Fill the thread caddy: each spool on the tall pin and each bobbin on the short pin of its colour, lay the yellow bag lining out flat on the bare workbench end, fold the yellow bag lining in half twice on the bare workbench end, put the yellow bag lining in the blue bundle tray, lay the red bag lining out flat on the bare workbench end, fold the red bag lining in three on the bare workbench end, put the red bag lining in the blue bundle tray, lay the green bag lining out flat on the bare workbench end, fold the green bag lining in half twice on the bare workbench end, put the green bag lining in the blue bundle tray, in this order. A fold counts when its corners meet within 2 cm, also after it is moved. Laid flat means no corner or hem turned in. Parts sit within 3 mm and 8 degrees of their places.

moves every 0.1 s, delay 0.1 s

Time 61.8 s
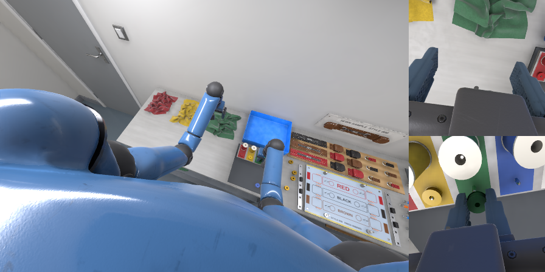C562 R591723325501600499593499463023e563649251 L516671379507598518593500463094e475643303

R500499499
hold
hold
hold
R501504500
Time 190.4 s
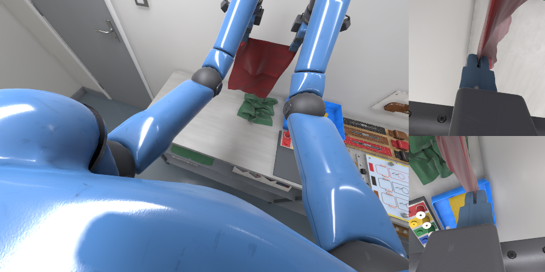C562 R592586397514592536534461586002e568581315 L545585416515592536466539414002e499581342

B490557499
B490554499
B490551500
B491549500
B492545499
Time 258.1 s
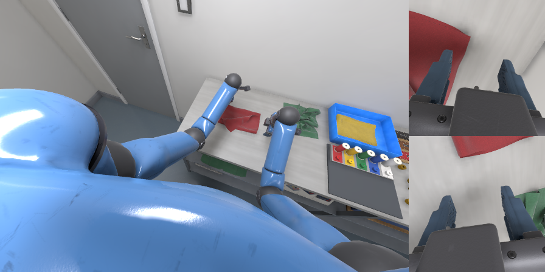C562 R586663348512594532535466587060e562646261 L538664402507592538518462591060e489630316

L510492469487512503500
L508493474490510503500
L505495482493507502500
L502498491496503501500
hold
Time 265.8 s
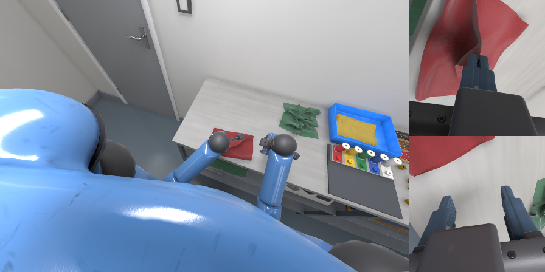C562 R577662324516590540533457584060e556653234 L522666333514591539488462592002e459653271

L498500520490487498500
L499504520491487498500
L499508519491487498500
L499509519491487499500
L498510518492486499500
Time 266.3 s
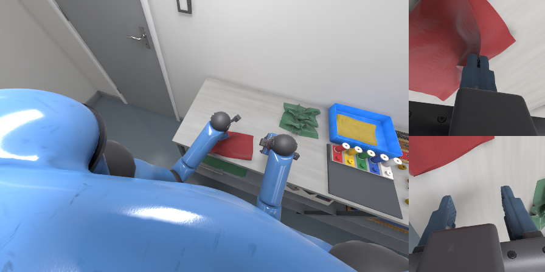C562 R577662324516590540533457584060e556653234 L521668345508597523462482591002e468651281

L496513517492487500500
L494517518491489501500
L493519519491490502500
L493521520491492502500
L493522520492494502524
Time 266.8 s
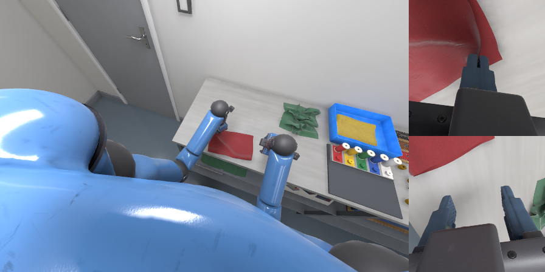C562 R577662324516590540533457584060e556653234 L518678355502600507444496583002e472648291

L494519517494497502500
L495514512496499502500
L497506506
hold
L500498500
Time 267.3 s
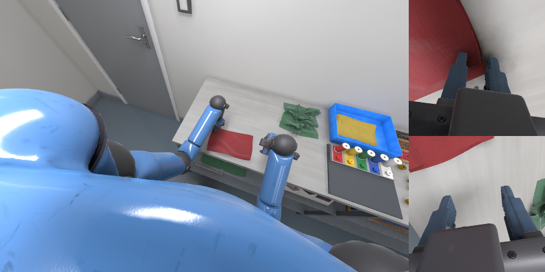C562 R577662324516590540533457584060e555653234 L516685361500600500441500581026e473646296

L500497501
L495494507501500500500
L491490512502501499534
L495480505505505499500
L502473494508510499500
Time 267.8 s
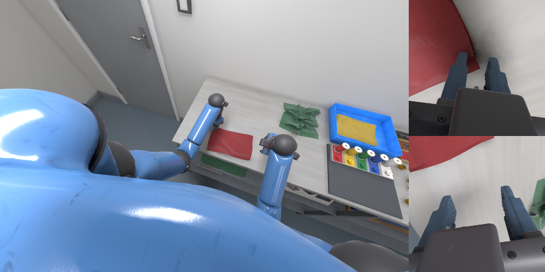C562 R577662324516590540533457584060e556653234 L514679363501600504444497583033e473646297

L504477488509516501500
L504486487508521503500
L505491487506523504500
L504492488505522503500
L504491488505522503500
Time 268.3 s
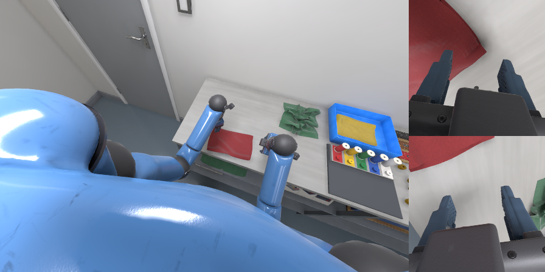C562 R577662324516590540533457584060e555653234 L516671358501599517475484596060e472649290

L505491487505523503500
L505491487505522502500
L505491488504522502500
L505492489504521502500
L505493490504519501500
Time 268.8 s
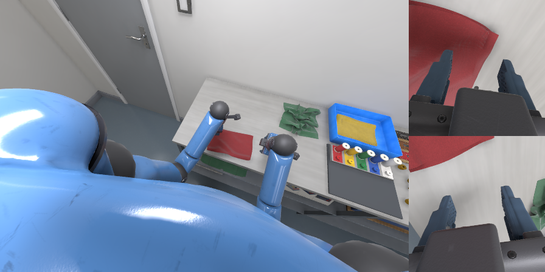C562 R577662324516590540533457584060e556653234 L519666350506597525521474594060e469650284

L504495492503514500500
L503496495503509499500
hold
L500499499500501500500
hold
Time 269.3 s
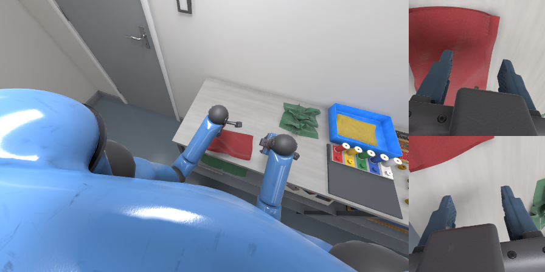C562 R577662324516590540533457584060e556653234 L520664348511595528535470589060e468651282

L500500500
R499500500500500500494 L500501500499500500494
R497504504497499501500 L499504502498499501500
R494509510493498503500 L498508505496498502500
R490515518489497504500 L497513508493497502500
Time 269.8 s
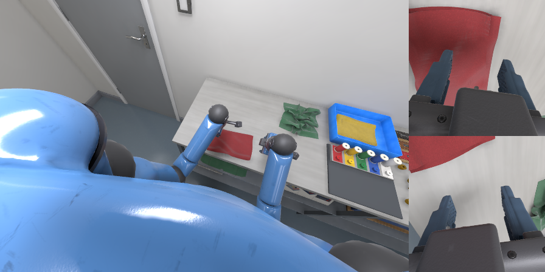C562 R576664325514592538533460585054e556653239 L520665349510596526535473590060e469651284

R487520523485497505500 L496517511492496502500
R485522525483496506500 L495520512492496502500
R484522525482496506500 L494520512492497503500
R485521523484496505500 L495519511491497503500
R487520520487497504500 L496519509490497502500
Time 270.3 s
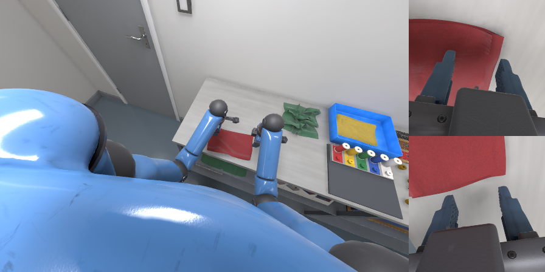C562 R568675338503600509529490595054e558647261 L517676354503599511530489595054e471648290

R492521512491498503500 L498520505492498502500
R496520504495499502500 L499520502494499502500
R499518500 L500518500496500502500
R500515500500500500474 L500514500497500501474
R501509501 L500508500
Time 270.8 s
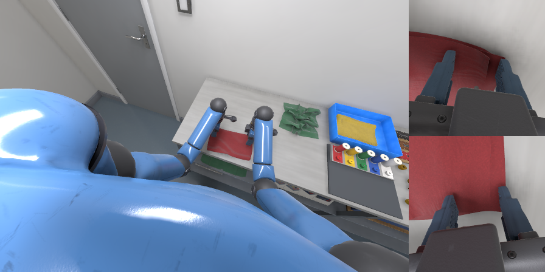C562 R565686342499600497527503596054e558644267 L517686356499600498527502596054e473647294

R501502502 L500503502
R501502505 L501503505
R502503508 L502503508
R503503507 L502503507
R502503505 L501503505
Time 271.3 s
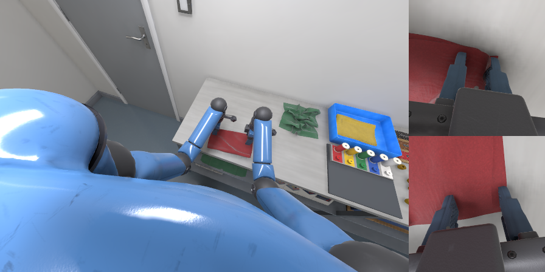C562 R566687346499600498527503596050e559643269 L518687359500600497527503596028e474646297

hold
R500501500 L500502501
R501492498500500500500 L500493500501500500500
R502480496502501500532 L501481499503501500532
R506468490508503498500 L504469494509502498500
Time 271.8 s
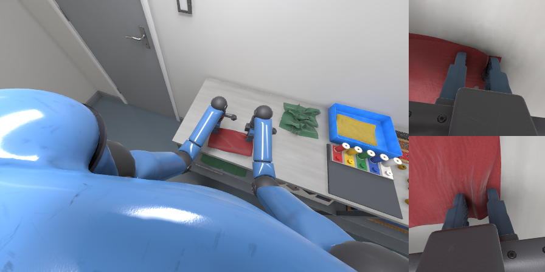C562 R566684345499600498527502596028e559643268 L517685359500600498527502596028e474646296

R510461482514504496500 L506463489514504496500
R513462476515505495500 L507465486514505495500
R513468475514505495500 L508471485512505496500
R511478482511504496500 L507480489509504497500
R508486489507503497500 L504487494506503498500
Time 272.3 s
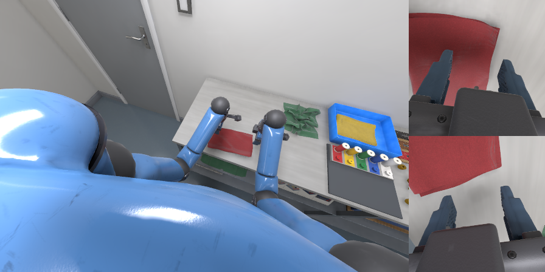C562 R572665335508597523534475591060e558649254 L521667353508597522534477591060e472649288

R504493496503502498500 L502494499
R501498499 L501499500
R500500500500500500500 L500500500500500500500
hold
R501500498 L501501498
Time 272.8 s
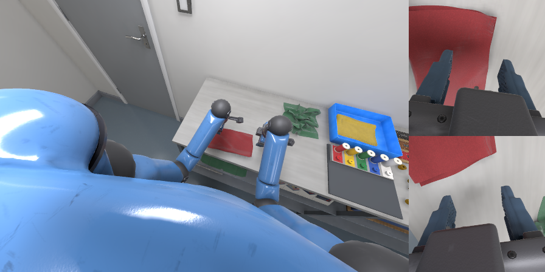C562 R573664333510596526535472589060e558650251 L522665352509597524535474590060e471649287

R502501492502500499500 L506505495498499501500
R503503483504500498500 L513510492495498502500
R502506471508500497500 L522515487493496502500
R497509463512500496534 L529520482492495502500
R483512462516500494500 L529523481489496503500
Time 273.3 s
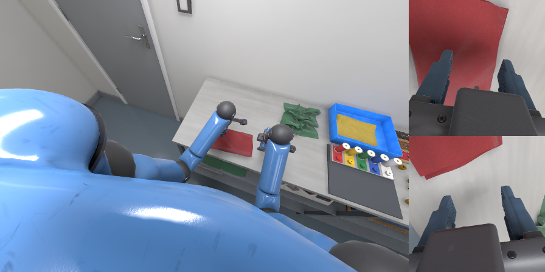C562 R574666323514593534534463586060e555653231 L529671348506598516532483593060e476648287

R470513466518500493500 L526525483488496504500
R465511473517500493500 L517525489491497503500
R466510481515500495500 L508524495494499501500
R473507489511499497500 L503521499
R482505494507499498500 L500517501
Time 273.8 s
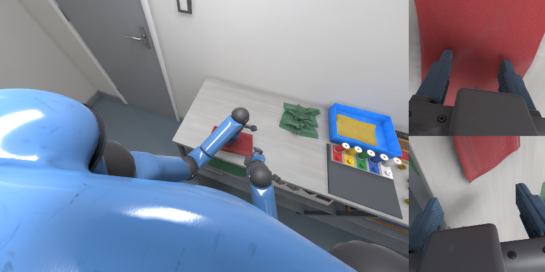C562 R558672309524576560528436571094e562648198 L539684342500600500528500596060e481646291

R491503497503500499500 L500509501500504500500
L500503502500509500500
R500501500500500500500 L501503504500516500500
L502503505500523500500
L502503507500530500500
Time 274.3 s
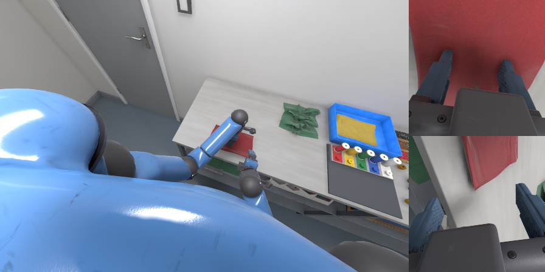C562 R555673308525573564527432568094e565647196 L540687343500600500544500590060e482646292

L502503508500536500500
L502503507500539500500
L502503506500541500500
L502503505500542500500
L502503504500542500500
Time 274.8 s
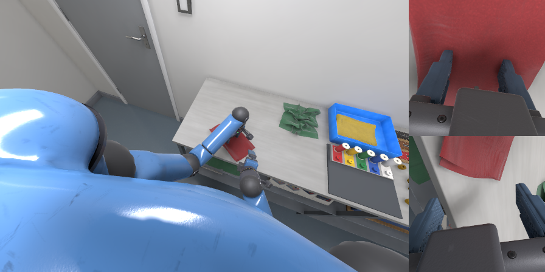C562 R555673308525573564527432568094e565647196 L541687346500600500591500540060e484644294

L501503503500541500500
L500503501500541500500
L499503499500542500500
L499503497500542500500
L498503495500541500500
